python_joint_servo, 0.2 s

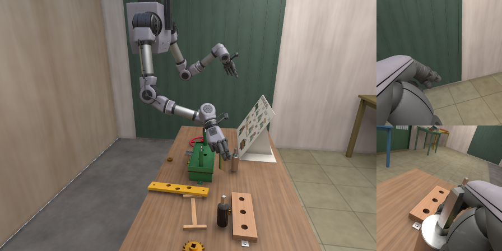R joints -1 12 75 -40 -56 109, 464 -476 938, 37 -11 -92, 12 -98 16, 49, tips 13 14 124, 23 77 125, 5 77 126, -12 43 56, -28 40 51. L joints 14 17 118 152 103 -91, 525 367 1171, 49 11 -86, 6 -99 -9, 96, tips 15 12 123, 26 -105 124, 5 -106 125, -16 -106 122, -40 -102 103. Torso joints 673. Base. Camera 442 -1392 1429, -15 92 -36, 99 16 0
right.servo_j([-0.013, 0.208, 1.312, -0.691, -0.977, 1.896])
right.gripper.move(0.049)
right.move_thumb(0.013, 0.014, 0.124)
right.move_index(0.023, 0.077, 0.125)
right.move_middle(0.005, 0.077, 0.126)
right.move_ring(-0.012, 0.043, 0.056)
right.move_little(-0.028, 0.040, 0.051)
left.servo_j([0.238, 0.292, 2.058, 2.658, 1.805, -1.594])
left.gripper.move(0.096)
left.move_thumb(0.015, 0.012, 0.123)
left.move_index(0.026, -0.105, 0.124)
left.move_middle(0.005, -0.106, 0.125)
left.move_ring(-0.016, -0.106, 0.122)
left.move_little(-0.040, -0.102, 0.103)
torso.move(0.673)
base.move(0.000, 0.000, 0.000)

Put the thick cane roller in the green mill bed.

right.servo_j([-0.112, 0.208, 1.547, -0.597, -0.981, 1.680])
right.gripper.move(0.034)
right.move_thumb(0.020, 0.058, 0.110)
right.move_index(0.021, 0.054, 0.119)
right.move_middle(0.005, 0.055, 0.117)
right.move_ring(-0.012, 0.042, 0.056)
left.servo_j([0.238, 0.288, 2.056, 2.654, 1.802, -1.593])
